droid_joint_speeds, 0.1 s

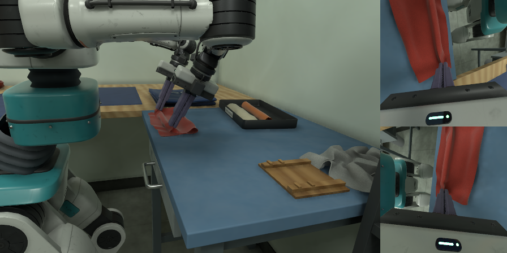R joints 93 21 -99 94 -60 77 -16, 350 7 857, -39 23 -89, 91 -5 -42, 2. L joints 99 49 -106 104 -66 93 -41, 350 229 854, -41 -3 -91, -91 6 41, 2. Torso joints 290. Base. Camera 163 -715 1087, 30 90 -31, 95 -31 3

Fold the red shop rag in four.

[0.00, 0.00, -0.01, 0.03, -0.01, -0.02, 0.03, 1.00, -0.01, -0.02, 0.00, 0.01, 0.00, -0.02, 0.02, 0.97, 0.000, 0.000, 0.000, 0.00]
